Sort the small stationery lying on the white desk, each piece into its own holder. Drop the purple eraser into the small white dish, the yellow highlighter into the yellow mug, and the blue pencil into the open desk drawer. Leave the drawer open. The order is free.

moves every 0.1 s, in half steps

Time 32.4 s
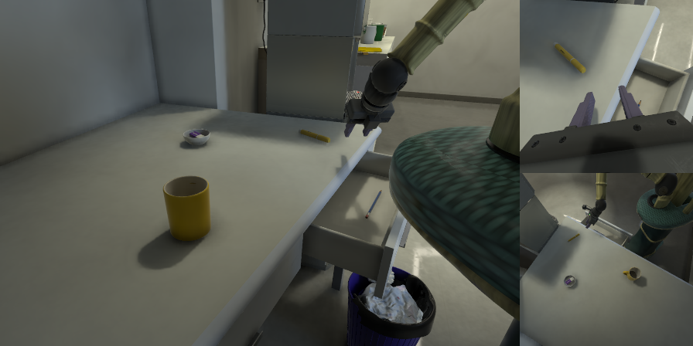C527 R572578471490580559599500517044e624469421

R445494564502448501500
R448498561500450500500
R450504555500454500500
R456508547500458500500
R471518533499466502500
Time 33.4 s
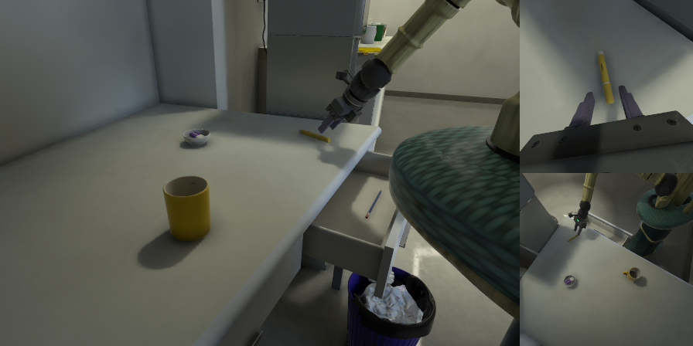C527 R556582489460580545575500566044e616475426

R496520505500498500500
R492538509500496500500
R494542508500496500500
R497532503
R500518500
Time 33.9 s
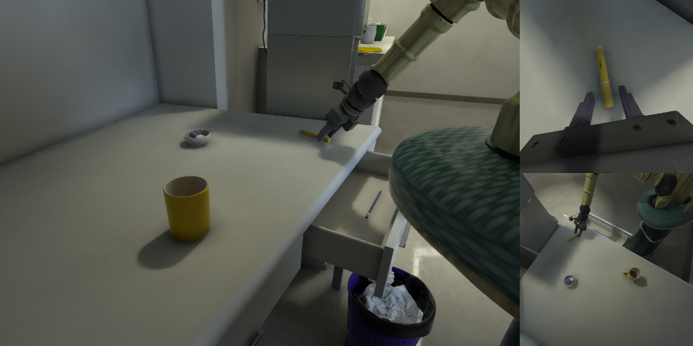C527 R555590491459580544573500568044e616483429

hold
hold
hold
hold
R500498500500500500460
R500498500500500500460
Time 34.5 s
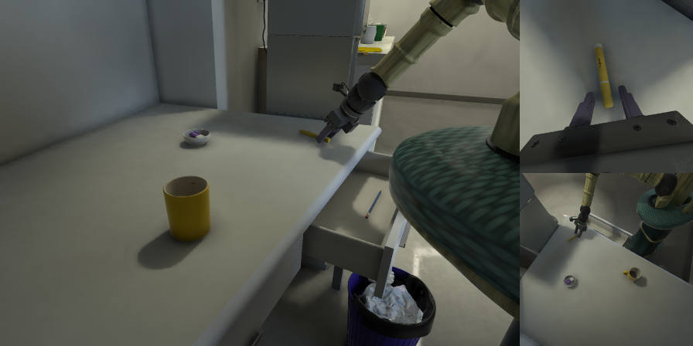C527 R555590491459580545573500568044e616484429

R500500500500500500464
hold
R498496499
R498476499501496498500
R500452497505490494500
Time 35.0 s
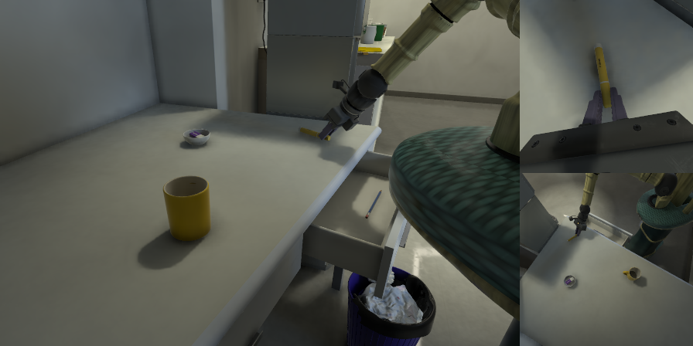C527 R555587491459580544572498570016e616482429

R497424495511480486500
R494406492516470480500
R488398483520464475500
R480400474521464474500
R472406462521462474500
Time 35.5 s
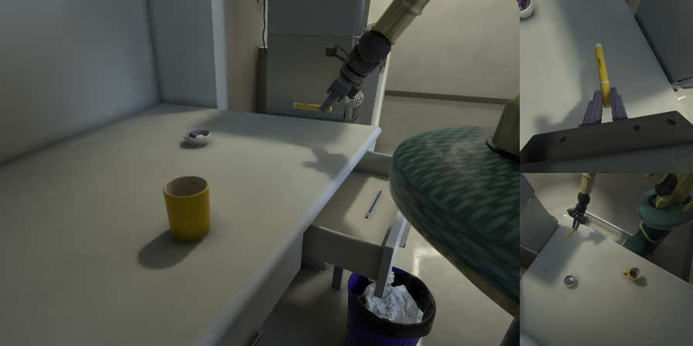C527 R552562486462580547546473584016e607458419

R462414451521462474500
R454428439521462474500
R448444431520462472500
R443462425520462472500
R439474420519462474500
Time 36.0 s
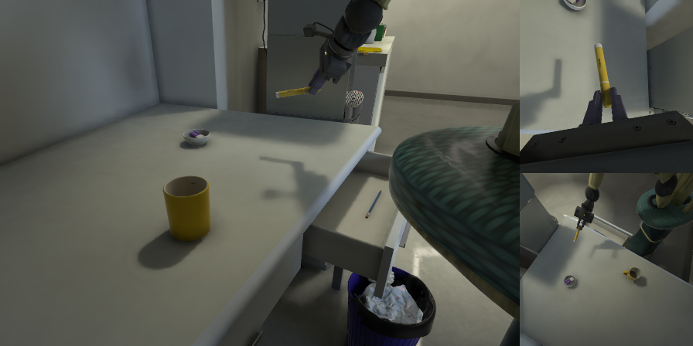C527 R538547468465580549504449586016e592439404

R436482417519462474500
R436486417518462471500
R436490417518464471500
R435490416518464471500
R437490415518462471500
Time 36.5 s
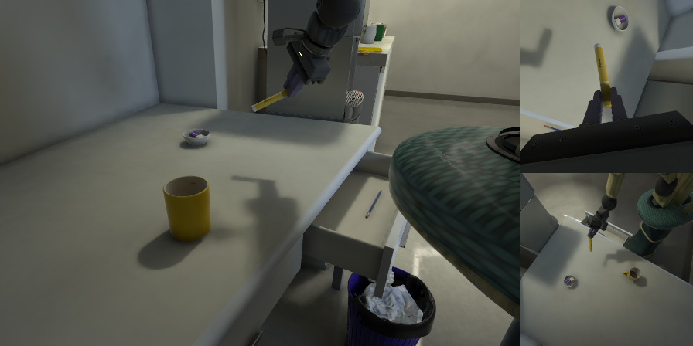C527 R521544446468580551461440570016e571430388

R437488415518462471500e433484427
R436488414517462470500e445488432
R435490416517462470500e449490433
R435490416517462470500e455492435
R437490415517462470500e456496433
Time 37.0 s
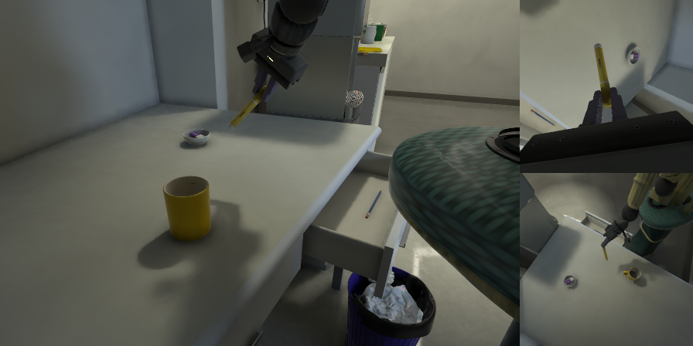C527 R506541425471579553428445543016e555427370

R437490415514462470500e457498426
R436490414514462470500e460500426
R436488414515462469500e465504435
R437490415515462469500
R437494415514462467500
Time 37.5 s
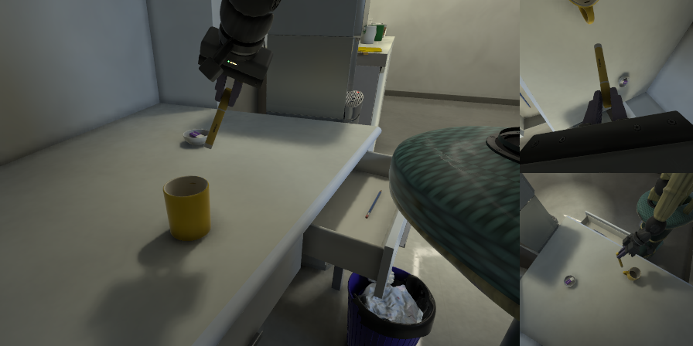C527 R487538400475580555405468503016e545427352

R437496415512462469500
R442498422511466473500
R451502434511470478500
R462510451505480484500
R474516469503490490500
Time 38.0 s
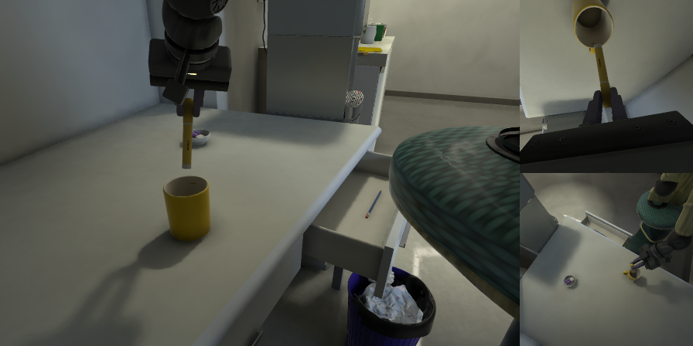C527 R474540383478580556403489477016e538431347

R487512484
R497504495500498500500
hold
hold
R500518497
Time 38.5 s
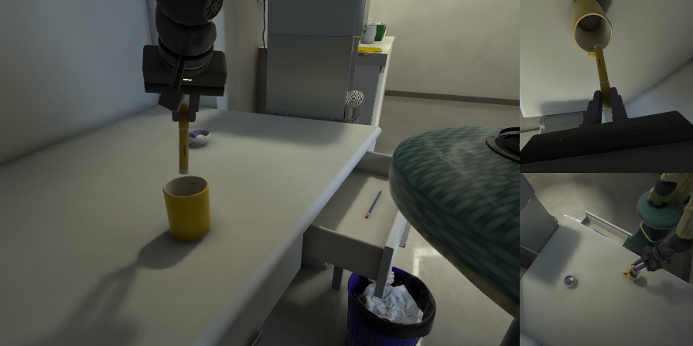C527 R473541381477580556404490475016e536433346

R499540494
R498564490
R499576486
R499576486e451546478
R500566490e457542480
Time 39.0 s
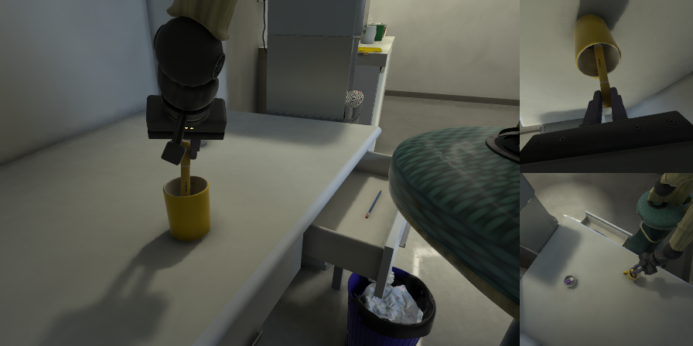C527 R473559379478580556404490476016e525442343

R499548492
R501532493
R501516496
hold
hold
hold
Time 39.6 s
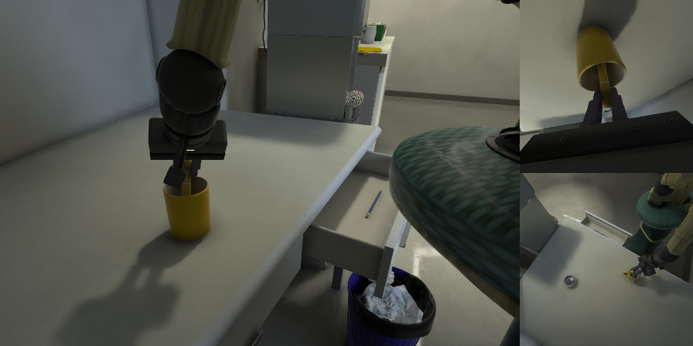C527 R473565377478580556404490476016e520447342

R500498500500500500528
hold
hold
hold
R500490500
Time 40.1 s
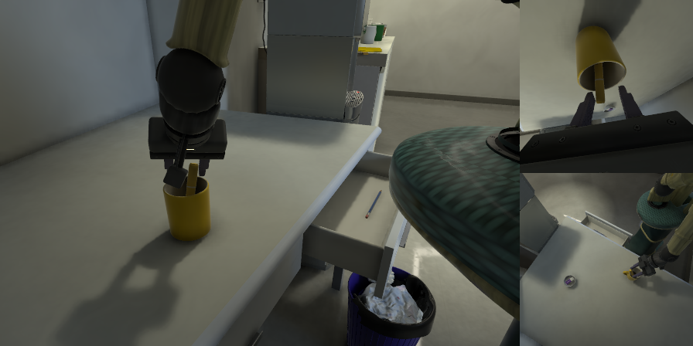C527 R473565377478580556404490476044e520447342

R501470498
R507450485
R516438461
R521440445
R524452442
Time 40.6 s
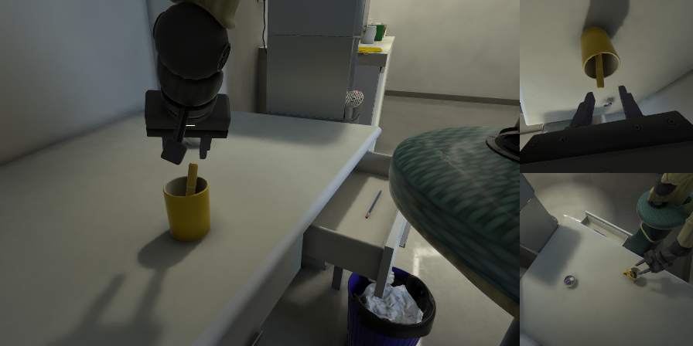C527 R476552370477580556404490475044e529438339

R522466448
R516476459
R511486473
R504494488
hold
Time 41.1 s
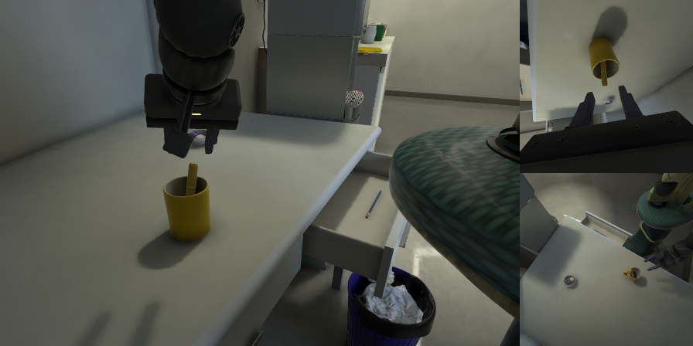C527 R480547361477580556404490475044e535433336

hold
hold
hold
hold
hold
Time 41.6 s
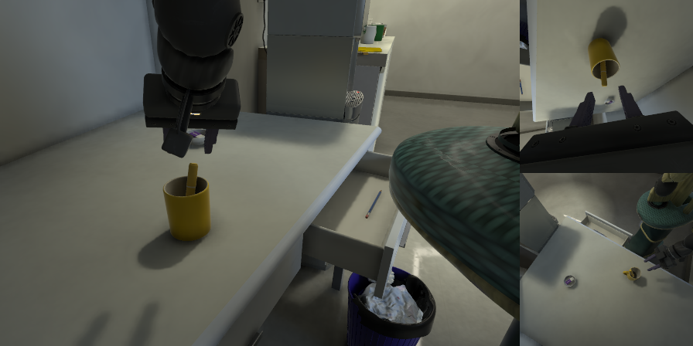C527 R479547361478580556404490475044e534434336

hold
hold
hold
hold
hold
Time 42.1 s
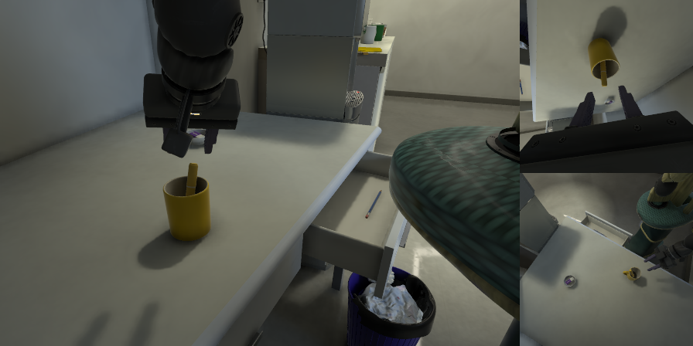C527 R479547361478580556404490475044e534434336

done
